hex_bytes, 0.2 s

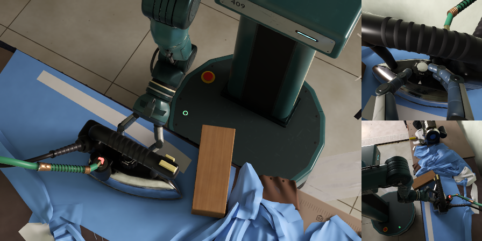R -84 1194 489, -42 46 -78, -91 -19 37, 34, tips 0 -26 122, 10 18 122, -10 28 123. Camera 2045, 1 90 43, 100 -2 0

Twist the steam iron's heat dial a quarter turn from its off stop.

8067EA6F275D7D785A61680072A80280090F80D8008C3800
